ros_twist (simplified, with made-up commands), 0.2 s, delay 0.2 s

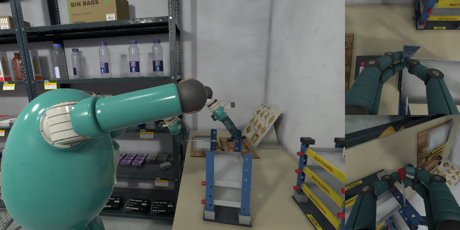R 472 39 218, 52 34 -78, 46 66 59, 6, tips 0 -14 145, 12 11 146, -12 7 146. L 684 -80 254, 50 -32 -80, -54 -84 0, 0, tips 0 8 144, 12 -5 146, -12 -3 145. Base. Camera 115 -796 539, 33 92 -21, 94 -35 -3

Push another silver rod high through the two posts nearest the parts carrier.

right_twist: {linear: {x: 0.095, y: -0.065, z: -0.002}, angular: {x: 0.00, y: 0.00, z: 0.00}}
right_gripper: {position: 0.000}
right_thumb: {thumb_x: 0.000, thumb_y: 0.000, thumb_z: 0.000}
right_index: {index_x: 0.000, index_y: 0.000, index_z: 0.000}
right_middle: {middle_x: 0.000, middle_y: 0.000, middle_z: 0.000}
left_twist: {linear: {x: 0.000, y: 0.000, z: 0.000}, angular: {x: 0.00, y: 0.00, z: 0.00}}
left_gripper: {position: 0.000}
left_thumb: {thumb_x: 0.000, thumb_y: 0.000, thumb_z: 0.000}
left_index: {index_x: 0.000, index_y: 0.000, index_z: 0.000}
left_middle: {middle_x: 0.000, middle_y: 0.000, middle_z: 0.000}
cmd_vel: {linear: {x: 0.000, y: 0.000}, angular: {z: 0.00}}
